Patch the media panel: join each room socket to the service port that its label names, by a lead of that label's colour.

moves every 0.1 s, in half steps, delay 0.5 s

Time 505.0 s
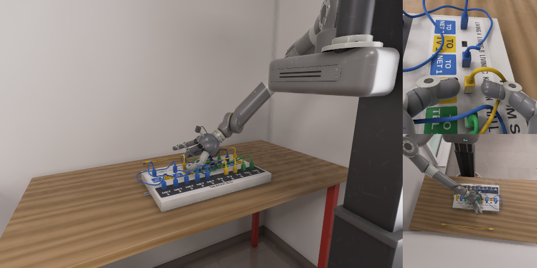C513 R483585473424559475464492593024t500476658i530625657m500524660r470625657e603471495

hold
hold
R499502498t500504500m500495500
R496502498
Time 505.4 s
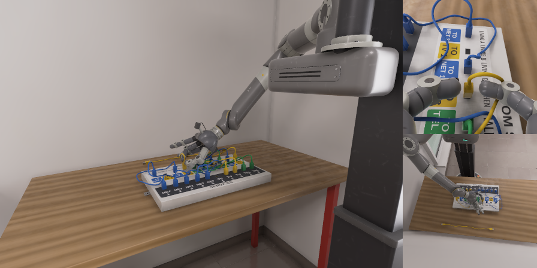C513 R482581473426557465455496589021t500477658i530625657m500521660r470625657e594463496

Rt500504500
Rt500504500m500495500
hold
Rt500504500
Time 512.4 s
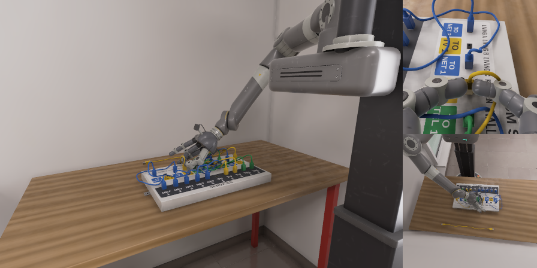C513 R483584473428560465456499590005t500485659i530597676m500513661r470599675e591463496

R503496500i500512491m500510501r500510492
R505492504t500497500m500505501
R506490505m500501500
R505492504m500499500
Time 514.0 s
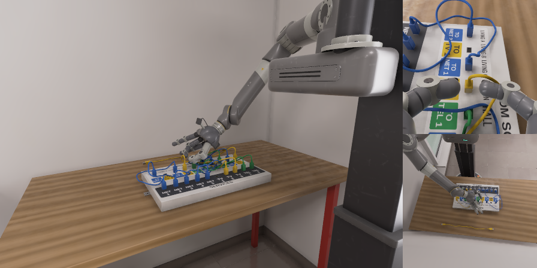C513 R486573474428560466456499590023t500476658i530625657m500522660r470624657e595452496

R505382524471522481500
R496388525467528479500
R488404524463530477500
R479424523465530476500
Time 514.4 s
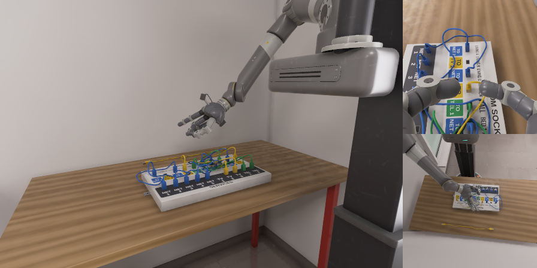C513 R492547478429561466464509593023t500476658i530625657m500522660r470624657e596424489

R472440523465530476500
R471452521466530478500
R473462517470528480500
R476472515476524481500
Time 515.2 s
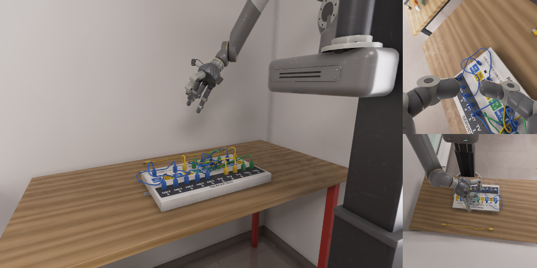C513 R486513488435567464515557581023t500476658i530625657m500522660r470624657e577392466

hold
R500500500500500500500 B501500500
B509500500
R500500500 B521500500
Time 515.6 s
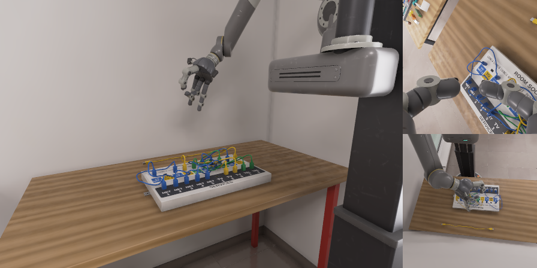C513 R483510490436568464527563573023t500476658i530625657m500522660r470624657e573391464

B529500500
B527500500
B515500500
hold
hold
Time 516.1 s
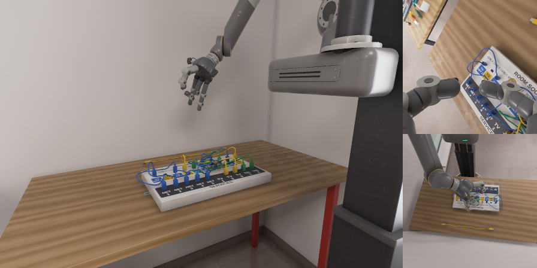C513 R482509491436568465527563573023t500476658i530625657m500522660r470624657e572391468

hold
hold
hold
hold
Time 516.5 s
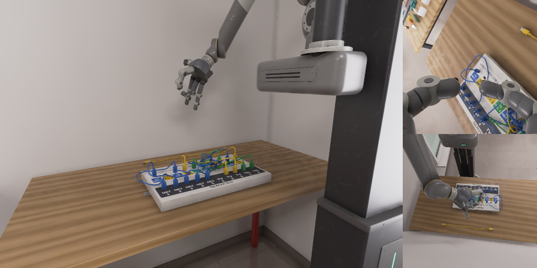C513 R478510501436568464527563573023t500476658i530625657m500522660r470624657e569391475

hold
R500506500
R500518500e500518500
R500530500e500532497
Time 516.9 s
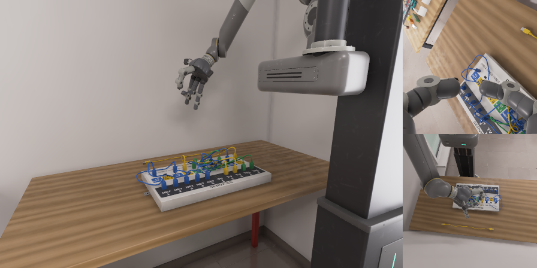C513 R479510501436568464527563573023t500476658i530625657m500522660r470624657e569391475

R500538500e500542497
R500548500e500546503
R500554500e498548507
R500548500e499544506
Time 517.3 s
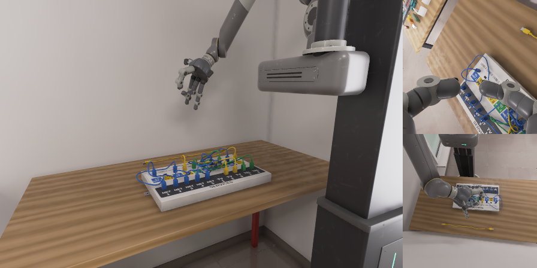C513 R479511500436568464527563573023t500476658i530625657m500522660r470624657e569393475

R500538500e500538500
R500536500e502538499
R500538500e500540500
R500540500e500540500
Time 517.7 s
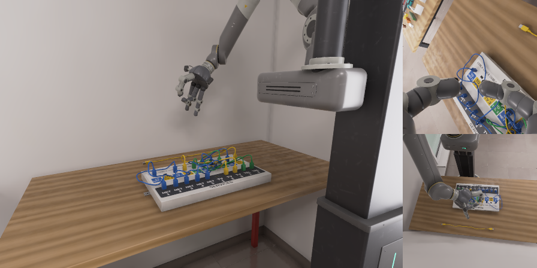C513 R479522500436568464527563573023t500476658i530625657m500522660r470624657e569403476

R500538500e500538497
R500540500e499540498
R500542500e500542500
R500540500e500542500
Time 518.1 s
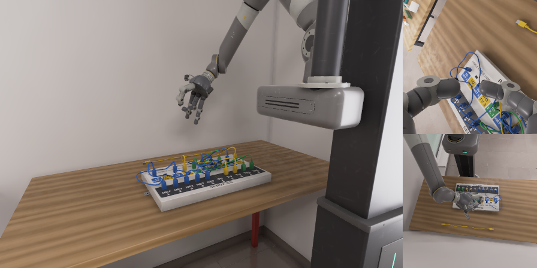C513 R479530500436568464527563573023t500476658i530625657m500522660r470624657e569411476

R500538500e502540499
R502538499e502540499
R500534500e500536497
R500524500e500530493
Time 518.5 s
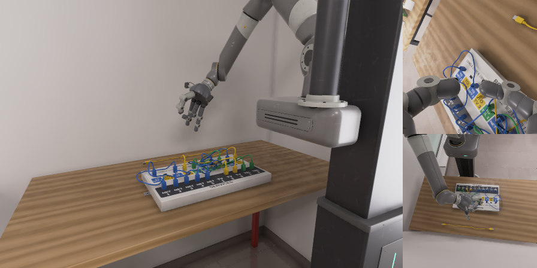C513 R479540500436568464527563573023t500476658i530625657m500522660r470624657e569421476

R500510500
hold
hold
hold
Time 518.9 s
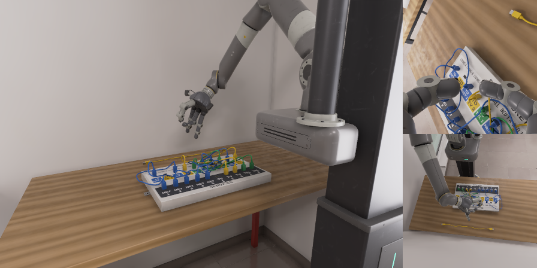C513 R479548500436568464527563573023t500476658i530625657m500522660r470624657e569429475

hold
R494494505502504499500
R483486510499510496500
R466488515493522490500
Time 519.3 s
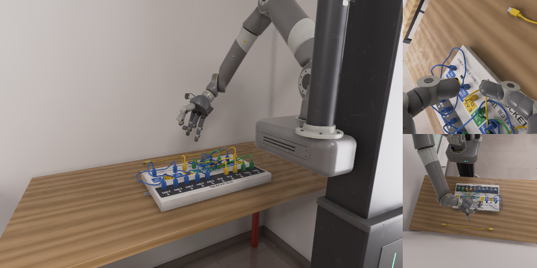C513 R479550500436568464527563573023t500476658i530625657m500522660r470624657e569431475

R455494521485534484500
R451500521479540481500
R451504521474544482500
R453506520471544484500
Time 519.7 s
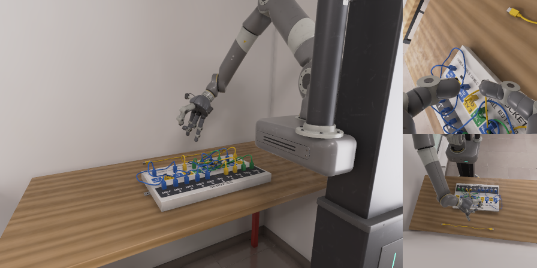C513 R477548501436569466530563572023t500476658i530625657m500522660r470624657e568430473

R453508520468544484500
R457512519468544484500
R457512517466544485500
R459516515465544483500
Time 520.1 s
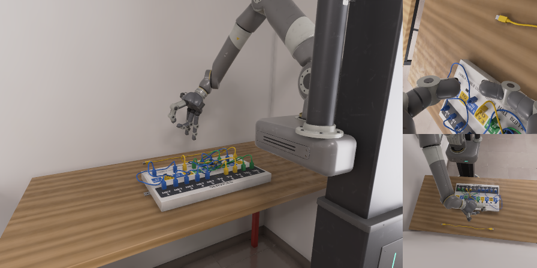C513 R468548505437573473553566553023t500476658i530625657m500522660r470624657e559430470

R462518516464542482500
R464522515463542483500
R465524513463542483500
R467530512463542480500
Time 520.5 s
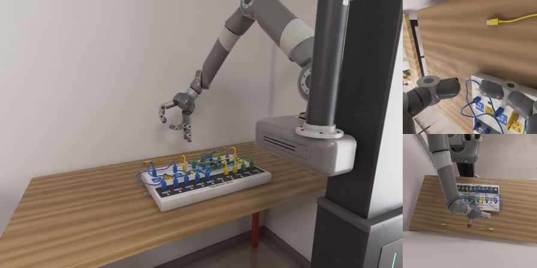C513 R458550510438574475573566515023t500476658i530625657m500522660r470624657e549435470

R468534511463542477500
R470542510463540477500
R473552510464540475500
R474570509464538472500
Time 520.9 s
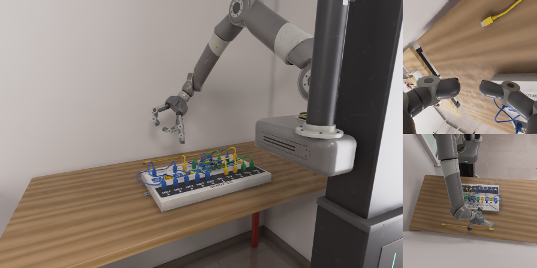C513 R449555513440575473579551467023t500476658i530625657m500522660r470624657e539443470

R476582505466536471500
R484592505473528473500
R491590504482518476500
R496568501491510484500
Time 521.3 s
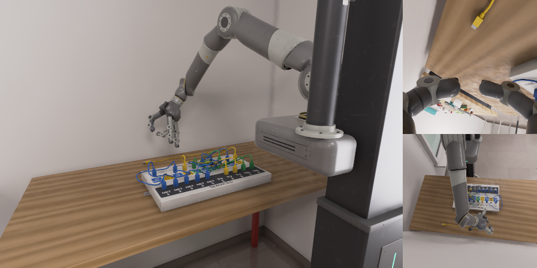C513 R442564516445578469570522432023t500476658i530625657m500522660r470624657e528455471

R498542501497506492500
R501516502
R501504502500500500500
hold
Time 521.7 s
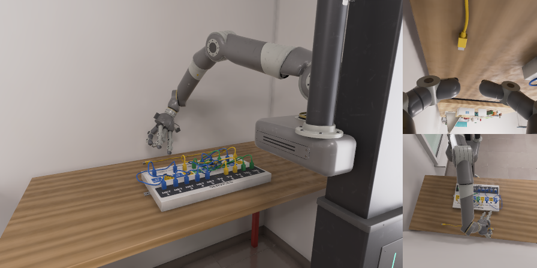C513 R438584516455581462556492418023t500476658i530625657m500522660r470624657e519477474

hold
R495508504500504500500
R492518509500506500500
R492524509500506500500
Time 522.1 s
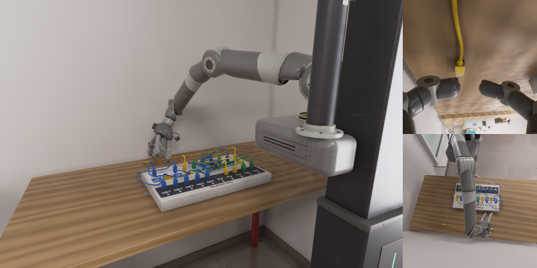C513 R438589517457582462554489416023t500476658i530625657m500522660r470624657e518482474

R495522506
R498522504
R498522501
R500520500
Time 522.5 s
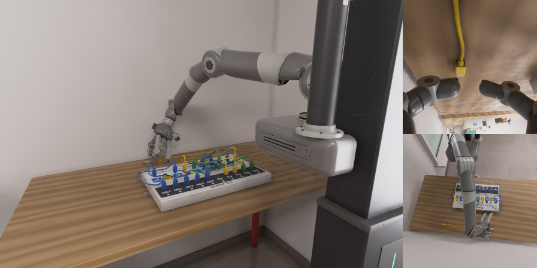C513 R438590517457582462552488415023t500476658i530625657m500522660r470624657e517484475

R500514500
hold
R502504499
hold
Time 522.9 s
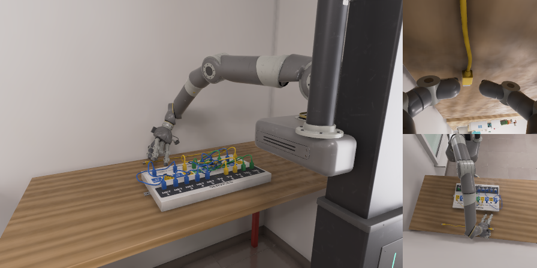C513 R436596518456582463551488415023t500476658i530625657m500522660r470624657e517489476

Rt500500501
Rt500503501m500496501
R502500499t500504501
Rt500504500m500495500
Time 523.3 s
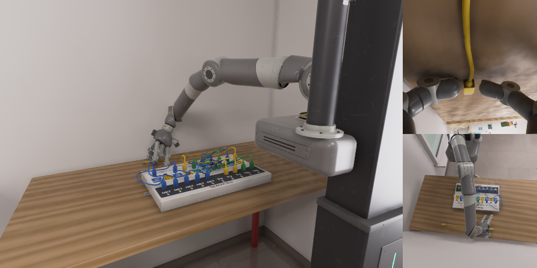C513 R436598518456582463551489414022t500476657i530625657m500522660r470624657e517490476

Rt500504500m500495500
R499498498t500503500m500495500
Rt500503500m500495500
R500500500t500504500m500495500
Rt500501500m500498500
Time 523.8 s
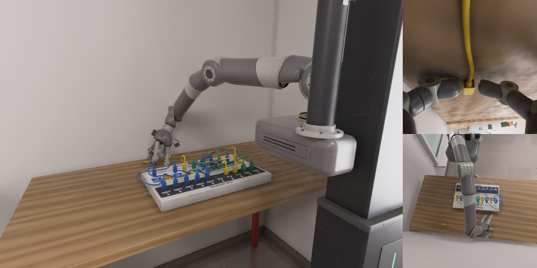C513 R436598519456582463551489414017t500479658i530625657m500519661r470624657e517490476

Rt500502498i500498502m500495497r500499501
R500498500i500495504m500494496r500497502
R500484500t500504498i500494505m500493497r500496503
R500462500t500505498i500493506m500493497r500496503
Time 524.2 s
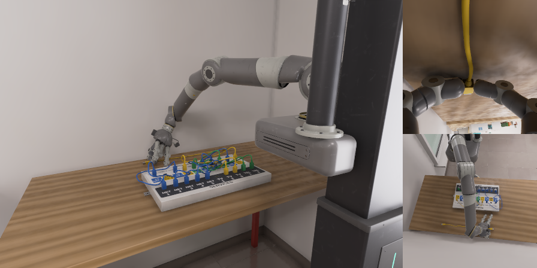C513 R436598518456582463551489414009t500482658i530625657m500514661r470624657e517490476

R502430499503500500500i500494505m500492496r500492506
R506404498508496501500t500506497i500492506m500491495
R510388497517492503500m500490495r500492506
R516386495524486502500t500507496i500494504r500492505
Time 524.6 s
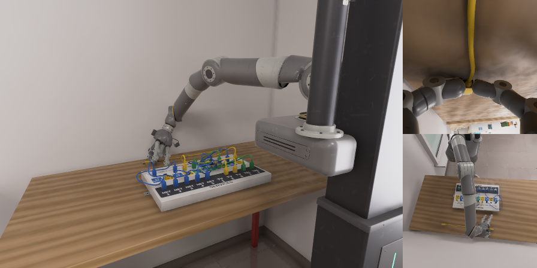C513 R436597518456582463551489414008t500482658i530622659m500513660r470622659e517489476

R527390493532480503500i500494504m500489494r500492505e514380438
R536400491541476505500t500508495m500488493
R537420490544474502500m500487493r500498502
R536444491540476500500t500509495i500499500
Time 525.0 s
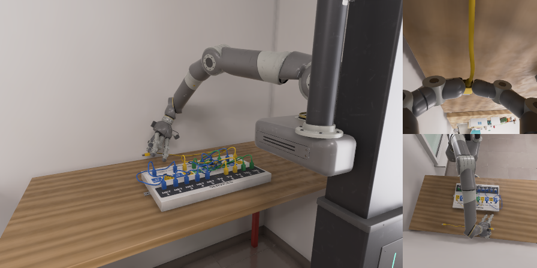C513 R437581518455583466552493415007t500482658i530614666m500513661r470615665e518471471

R526468495529484499500i500500499m500486492r500501500
R518482497516490498500t500510494i500501499m500485491r500501499
hold
R502498499502498499500t500511494i500499501m500484491r500499500
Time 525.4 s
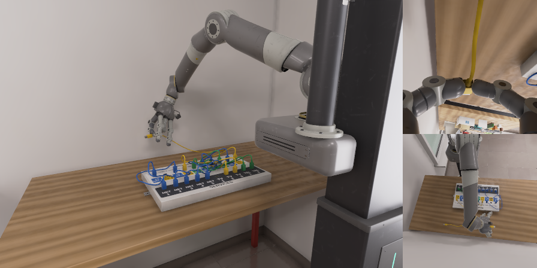C513 R443558517456588483564518425007t500482658i530608670m500512661r470607670e523445457

Rt500510495i500494504m500485492r500494503
R500500500i500492504m500486492r500492505
Ri500492505r500492504 B499500500
Rt500509494i500493503r500493504 B493500500
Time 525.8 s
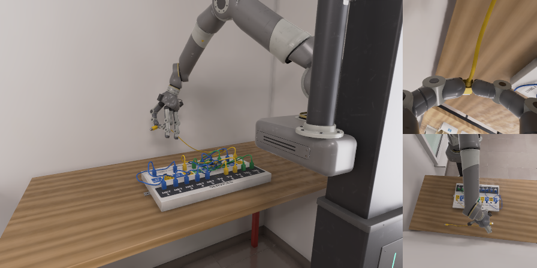C513 R449551516457590495571530437007t500482658i530608669m500512661r470608670e527437451

B482500500
Ri500496502r500496502 B468500500
B456500500
B448500500
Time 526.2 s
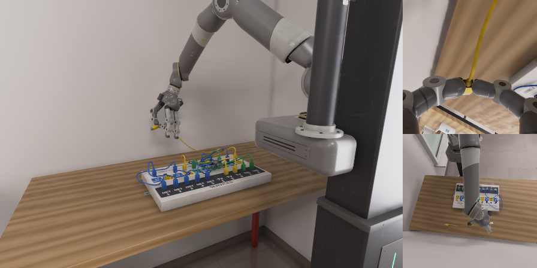C513 R449551516458590495572530437007t500482659i530601673m500513661r470601673e527437451

B442500500
B439500501
B439500501
B442500500
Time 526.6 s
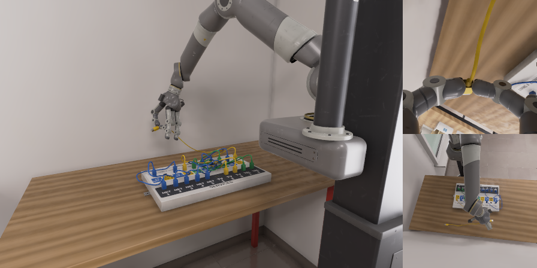C513 R452552507458590495572530437007t500482659i530596676m500513661r470596676e531437439

B448500500
B457500500
B468500500
B481500500
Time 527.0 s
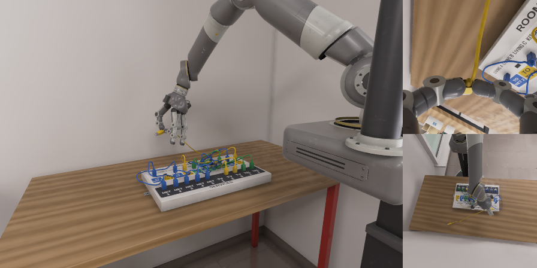C513 R463551480458590495572530437007t500482659i530595676m500513661r470595676e541437415

hold
hold
B500500500
hold
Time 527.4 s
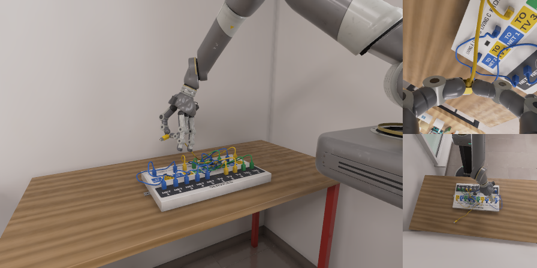C513 R471551462458590495572531437007t500482659i530595676m500513661r470595676e549437397

hold
R506494495504498499500
R516488491508496497500
R536484481520488493500
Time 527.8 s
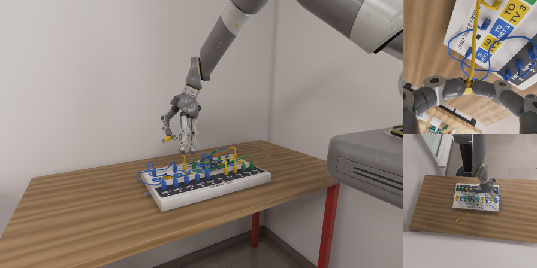C513 R471552461458590495572530437007t500482659i530595676m500513661r470595676e549437395

R555490474536480488500
R563496471545474484500t500511493m500484490
R567500473549470482500t500512492m500481488
R565504480550470480500t500514491m500478486
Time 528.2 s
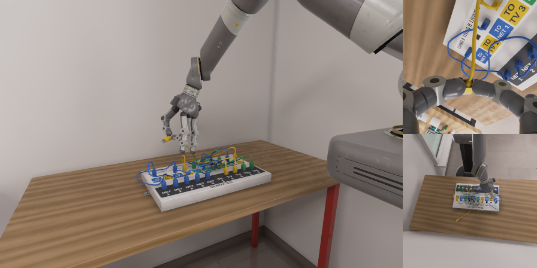C513 R472551460458591496573531439007t500482659i530595676m500513661r470595676e551435393

R563508484549470479500t500516490m500476484
R559512486549470479500t500518488m500473481
R556516491549470479500t500519487m500472480
R549520496549470476500
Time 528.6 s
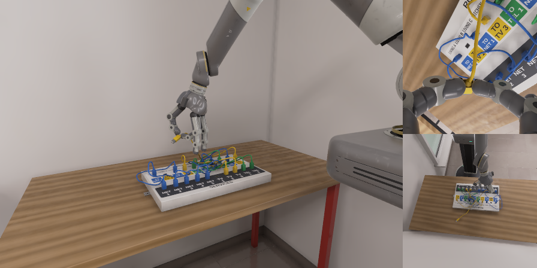C513 R484549455465593516584538461007t500482659i530595676m500513661r470595676e557424380

R545522497549470476500
R539528499549472476500
R537534503550474473500
R529544506550474473500e406596420
